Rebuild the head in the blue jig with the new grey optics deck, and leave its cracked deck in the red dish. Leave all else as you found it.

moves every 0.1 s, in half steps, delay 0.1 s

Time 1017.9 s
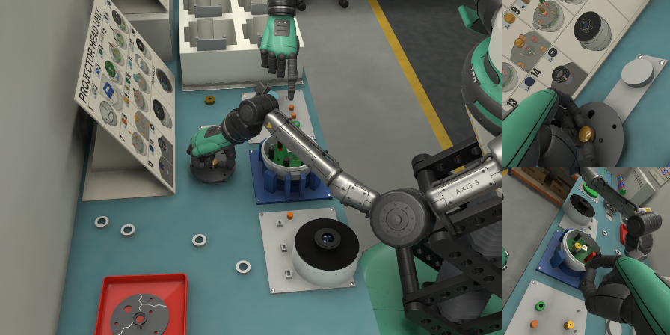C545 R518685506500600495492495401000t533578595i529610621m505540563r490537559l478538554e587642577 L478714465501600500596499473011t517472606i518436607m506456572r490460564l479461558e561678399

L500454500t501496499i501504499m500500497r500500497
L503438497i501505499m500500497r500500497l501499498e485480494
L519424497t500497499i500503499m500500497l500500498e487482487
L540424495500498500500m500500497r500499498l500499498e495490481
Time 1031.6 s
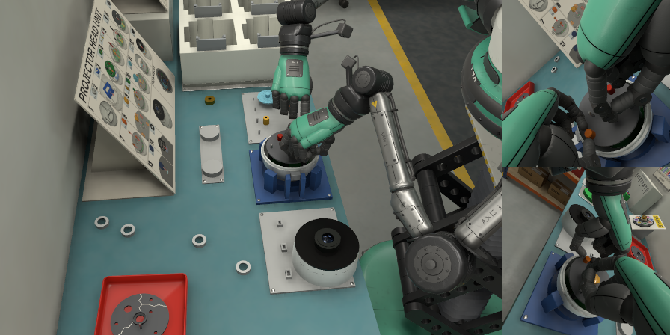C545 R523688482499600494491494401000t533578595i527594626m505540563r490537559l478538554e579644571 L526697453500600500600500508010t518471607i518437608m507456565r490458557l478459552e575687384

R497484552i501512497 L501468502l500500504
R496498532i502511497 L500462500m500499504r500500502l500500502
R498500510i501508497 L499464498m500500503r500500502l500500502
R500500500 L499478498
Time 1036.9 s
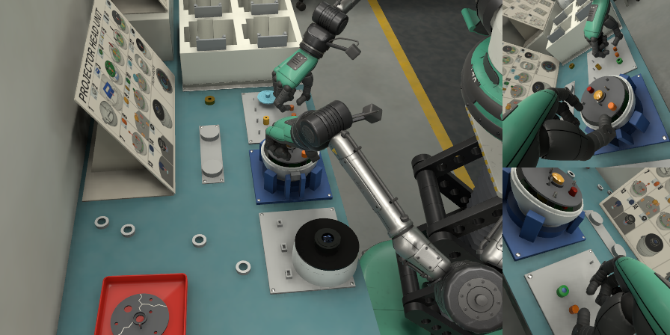C545 R524709511500600500418500443010t517529606i518565608m506543574r490540566l479539559e602642583 L519687442498600504539505408029t565435599i518375612m503407627r487437613l477454589e578675360

Lt490471479i507492492l486442490
Lt495489490i504498498m501489490r500482487l497481491
Lt498502504i502504505m500522515r501506504l499497497
Lt493512514i502518515m500580518r503554517l503519510
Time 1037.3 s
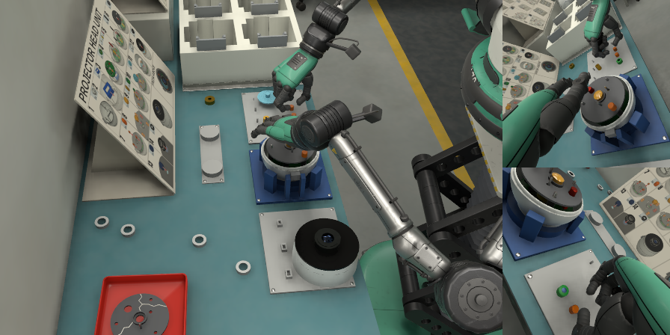C545 R524709511500600500418500443010t517529606i518565608m506543574r490540566l479539559e602642583 L519687442498600504539505408029t561398573i527360600m504348604r483361604l459385593e578675360

Lt483518519i502524517m501608480r506595491l512561504
Lt476519515i502518512m501582442r506587452l518575473
Lt480511508i501509505r504547443l513554453
Lt488505502i500508504l508517460
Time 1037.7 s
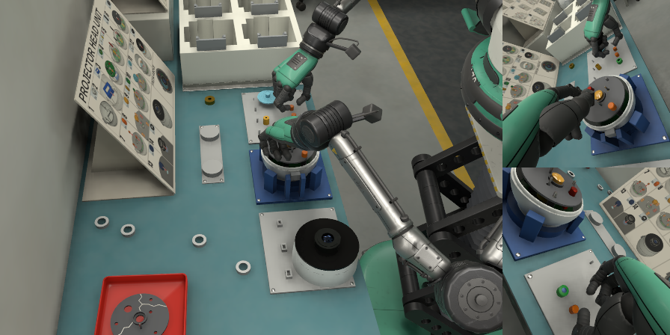C545 R524709511500600500418500443010t517529606i518565608m506543574r490540566l479539559e602642583 L519687441498600504539505408000t540417594i529383618m505460579r489461583l473458584e578675360

Lt496502500m500499493l503500483
Lt499503500r500499494l501499495
R501508502
R503524503 Ll500500499
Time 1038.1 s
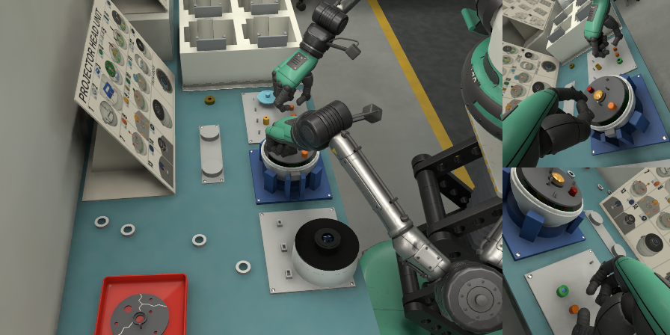C545 R524709511500600500418500443010t517529606i518565608m506543574r490540566l479539559e602642583 L519687441498600504539505408000t533421594i529390621m505460564r490463561l478462555e578675360

R501532502
R503532500 Lr500500499
R503524500
R500512500
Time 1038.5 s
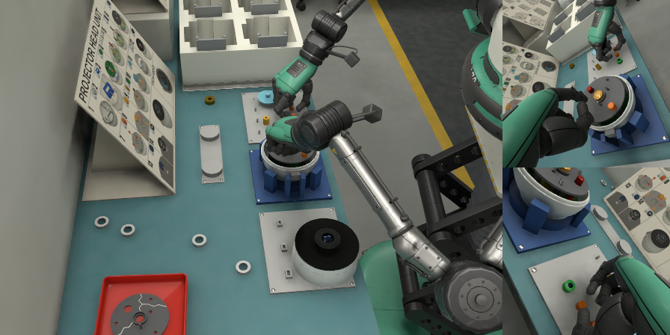C545 R524716511500600500418500443010t517529606i518565608m506543574r490540566l479539559e602644583 L519687442498600504539505408000t533422595i529390621m505460564r490463559l478462555e578675360

hold
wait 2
Rt500505500i500495500
hold
Ri501495500
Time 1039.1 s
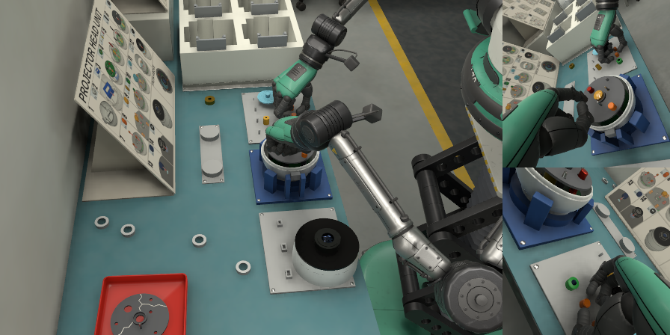C545 R524716511500600500418500443007t517531606i518563608m506543574r490540566l479539559e601645582 L519687442498600504539505408000t533422595i529390621m505460564r490463559l478462555e578675360

Ri501495500
Rt500501500i501495500
Ri500497500
Rt501504497i501495497m500500499r500500499l500500499
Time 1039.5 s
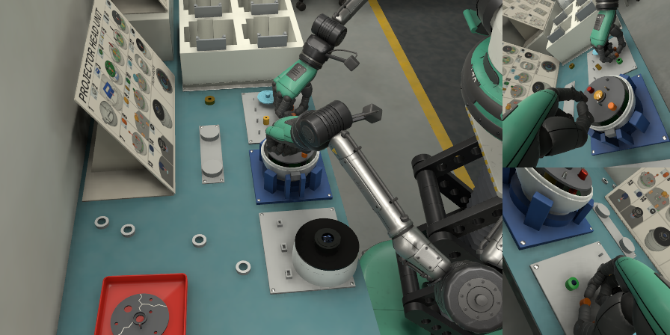C545 R524716511500600500418500443002t517534607i519557608m506543574r490540566l479539559e601645582 L519687442498600504539505408000t533422595i529390621m505460564r490463559l478462555e578675360

Rt502510494i502491493m500500497r500500497l500500497
Rt502514492i503487491l501500497
Rm500500497r500500497
R502490499t501512495i502488494m500500497r500500497l501501498 L500510503
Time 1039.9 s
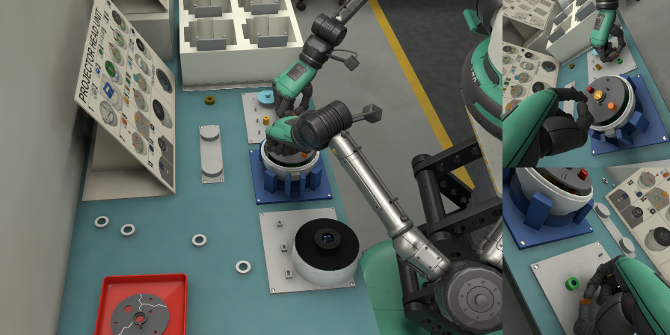C545 R524716511500600500418500443000t518535605i518557607m506544572r490540563l479539557e601645582 L519687442498600504539505408000t533422595i529390621m505460564r490463559l478462555e578675360

R502474499t500507497i502492496m500500497l501501498 L498528507
R500452500m500500497r500500497l500500498 L497538505
R500430503m500500497r500500497l500500498 L497538503
R499414496m500500497l500500498 L500534500
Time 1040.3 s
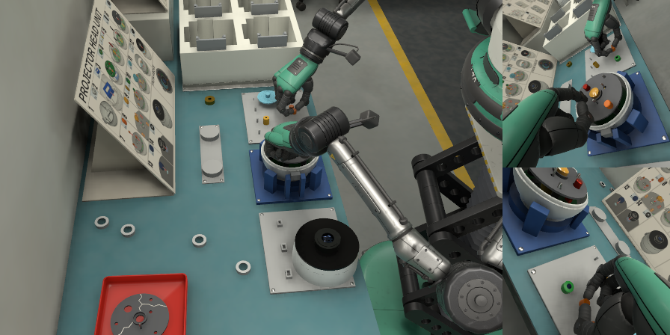C545 R524709511500600500418500443000t518535606i520557608m506544568r490540560l479540554e603642584 L519693443498600504539505408000t533422595i529390621m505460564r490463559l478462555e580677361

R497408487t501508496i501491495m500500497r500501497l500501498 L503528500
R489424465502502499500t501510495i501489493m500500497l500501498 L502526499
R476456434502506499500t501512494i501488492m500501498e437504477
R468482415500510500500t501511494i502488493m500501498r499501499l500501499e416514461 Li500504501
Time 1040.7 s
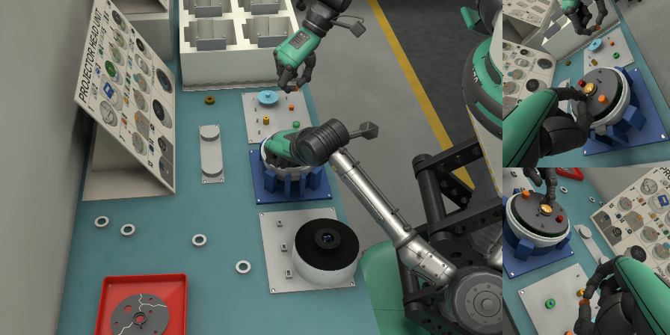C545 R523691505499600500417500444000t518535606i519557608m506544564r490541557l479541552e596640581 L519696442496600507539508408000t533422595i529387620m505460564r490463559l478462555e582678360

R467496408500510500500t500507496i501492495l500501499e411518452 Li500505502
R468502405500510500500t500508496i499491495m500501499r500501499e411520444
R468500405500510500500t501509496r500502499e415520433
R469500406500510500500t501511494i502490493e423516429 Li499505502
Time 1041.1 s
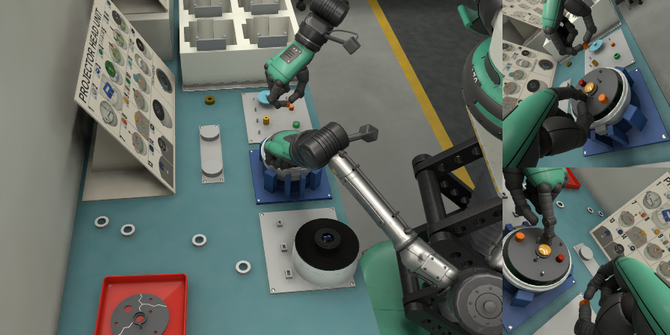C545 R516690485500600501413500451001t517535606i518556608m506545563r490542556l478542551e577644569 L519696442496600508539509408000t533422595i529387620m505460564r490463559l478462555e582678360

R470502408498510501500t502513493i503488492e431512427 Li499506503
R473502421498508501500t502514492i503486491
R479500440500506500500t502516491i503485490 Li499507503
R486502462500504500500t502518489i504483488
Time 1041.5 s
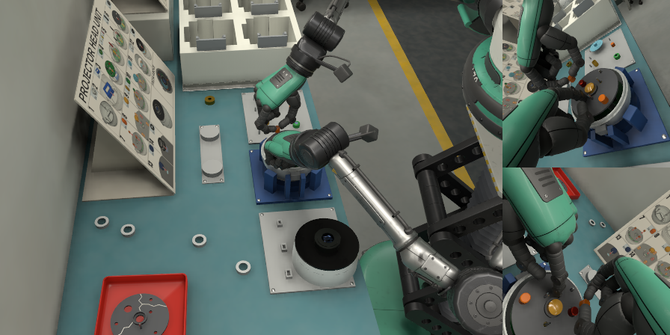C545 R510690466500600500410501456001t518535606i519556608m506545562r490543556l478542551e564646554 L519696442496600509538509408000t533422595i529388621m505460564r490463559l478462555e582678360

R493500485t502516491i503485490
Rt501511494i502489493 Li499508503
Rt501508496i502492495m500500499 Li498508503
Ri501492495 Li498509503
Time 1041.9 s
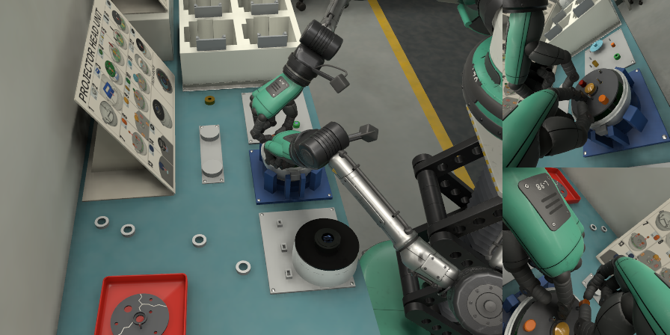C545 R509690463500600500409500458001t518535606i520556608m506545562r490543556l478542551e563646552 L519696443496600509538510408000t533422595i529388621m505460564r490463559l478462555e582678360

R497502500
R497504500m500500501
R495512504 Li499509503
R495522507
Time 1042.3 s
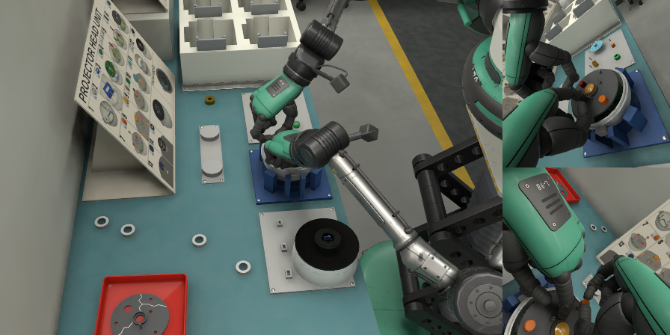C545 R509690462500600500409500458001t518535606i519556608m506545562r490543556l478542551e563647552 L519696443496600509538510408000t533422595i529389621m505460564r490463559l478462555e582678360

R497522505 Li499510503
R497514503
R496508501
Li499510504
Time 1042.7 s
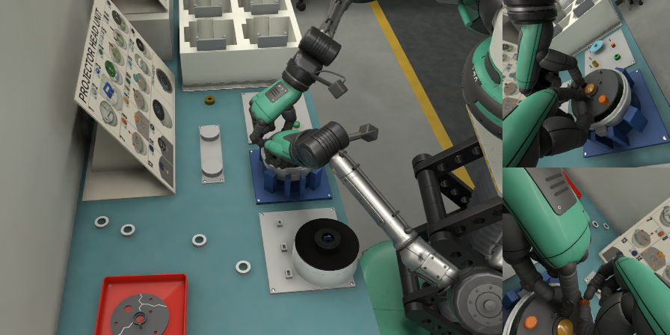C545 R509694463500600500409500458001t518535606i519556608m506545563r490543556l478542551e564648553 L519696443496600509538510408000t533422595i529389621m505460564r490463559l478462555e582678360

hold
Li499511504
hold
hold
Li498511503
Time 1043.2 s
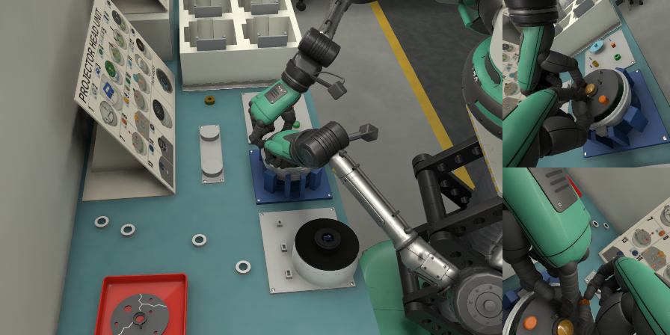C545 R508695463500600500409500458001t518535606i519556608m506545563r490543556l478542551e564648552 L519696443496600509539510408000t533422595i529389621m505460564r490463559l478462555e582678360

R497502503
Li498512503
Li498512504
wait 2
R497508500
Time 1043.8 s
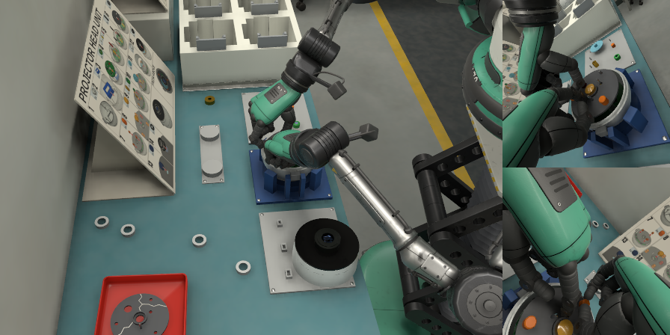C545 R508695463500600500409500458001t518534606i519556608m506545563r490543556l478542551e564648553 L519696443496600509538510408000t533422595i529389621m505460564r490463559l478462555e582678360

R497514500
R498518501 Li499513504
R498520501500500500500i502491495
R498520501t500511496i502489494
